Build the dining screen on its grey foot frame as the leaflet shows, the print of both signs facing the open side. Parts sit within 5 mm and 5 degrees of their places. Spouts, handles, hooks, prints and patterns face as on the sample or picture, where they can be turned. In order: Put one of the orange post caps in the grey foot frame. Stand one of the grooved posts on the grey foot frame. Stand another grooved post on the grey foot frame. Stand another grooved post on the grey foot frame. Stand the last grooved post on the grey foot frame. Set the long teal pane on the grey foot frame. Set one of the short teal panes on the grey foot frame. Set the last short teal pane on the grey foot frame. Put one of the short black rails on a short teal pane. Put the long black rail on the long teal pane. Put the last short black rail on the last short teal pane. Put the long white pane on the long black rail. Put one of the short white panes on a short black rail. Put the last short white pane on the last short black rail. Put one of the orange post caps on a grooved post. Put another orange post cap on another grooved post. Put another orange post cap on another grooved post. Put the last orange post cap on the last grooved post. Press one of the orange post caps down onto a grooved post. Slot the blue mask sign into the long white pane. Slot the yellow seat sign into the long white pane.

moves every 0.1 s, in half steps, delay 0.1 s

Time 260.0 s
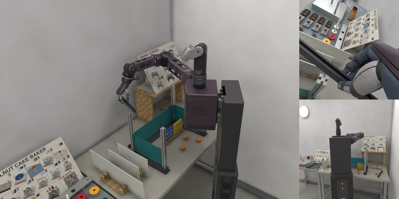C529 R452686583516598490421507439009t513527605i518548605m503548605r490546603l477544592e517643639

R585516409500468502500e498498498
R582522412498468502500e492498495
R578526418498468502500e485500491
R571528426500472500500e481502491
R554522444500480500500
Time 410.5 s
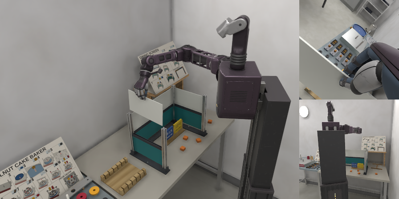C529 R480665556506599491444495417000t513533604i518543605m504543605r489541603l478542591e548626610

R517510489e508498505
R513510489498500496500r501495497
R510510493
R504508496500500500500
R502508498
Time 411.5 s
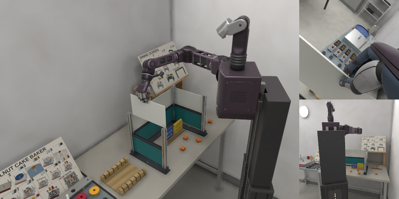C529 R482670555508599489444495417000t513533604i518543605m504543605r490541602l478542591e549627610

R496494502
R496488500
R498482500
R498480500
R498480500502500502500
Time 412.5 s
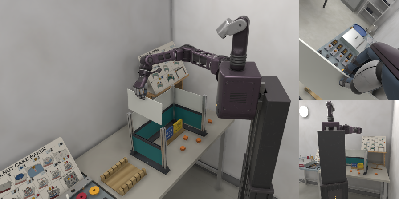C529 R479664557506599491444496417000t513533604i518543605m504543605r490541602l478542591e547625609

hold
hold
hold
R498504494498502498500
R495512490
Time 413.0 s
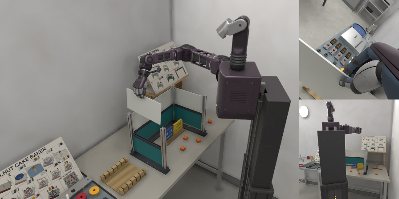C529 R478664557504600493444496417000t513533604i518543605m504543605r490541602l478542591e547625609

R495518488500502498500
R499520492500502500500
R504520494500502500500t501527486r501497498
R508518493
R508512493
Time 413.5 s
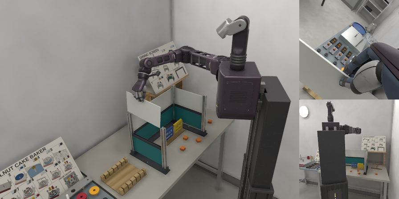C529 R477668556506599492443496418000t513533604i518543605m504543605r490541602l478542591e546627608

R508506493
R508502493
R507500491
R508498493
R510498495
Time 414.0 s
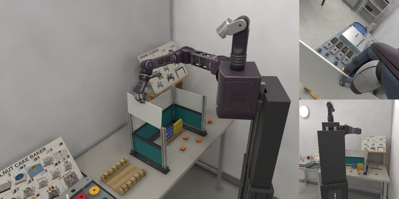C529 R479670555506599492443496418000t513533604i518544605m504543605r490542602l478542591e546628609

R510498497m500495497r500497499
R512498497
R512498499
R512498499
R510498499
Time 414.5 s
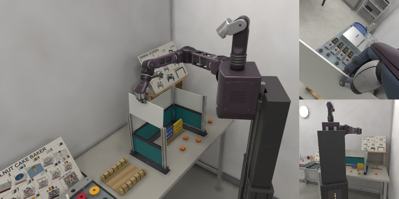C529 R481670555506600492443496418000t513533604i518544605m504543605r489542602l478542591e548628610

R510498499
R510500497e508492505
R508500493
R506500494500500498500
R504502494498500496500
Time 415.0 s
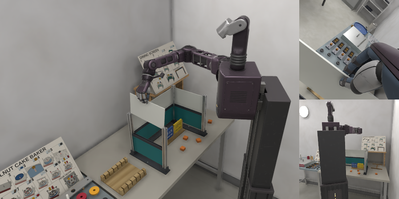C529 R482671555506599492443496418000t513533604i518544605m504543605r489542602l478542591e549627610

R500504498498500496500
R496506500496500496500
R496506502496500496500
R496506502496500496500
R496504500498500496500
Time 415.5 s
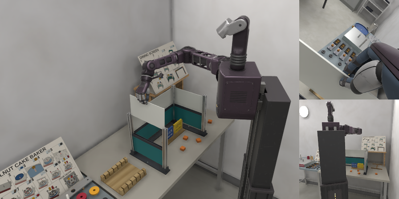C529 R482672555509599488443496418000t513533604i518544605m504543605r489542602l478542591e548628610

R498504500
R500500498500500498500
R502498498
hold
hold
R502500498
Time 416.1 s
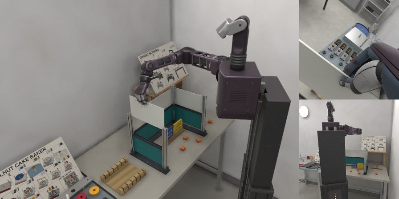C529 R481673556511599487443496418000t513533604i518544605m504543605r489542602l478542591e548629609

R500500498
R500500500
R500500500
R500500500500500498500
R498500500
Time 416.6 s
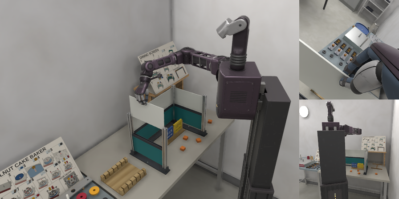C529 R481674556511599487442496418000t513533604i518544605m504543605r489542602l478542591e548629609

R498500500502502498500
R496502500
R496502500
R496504498
R496508496
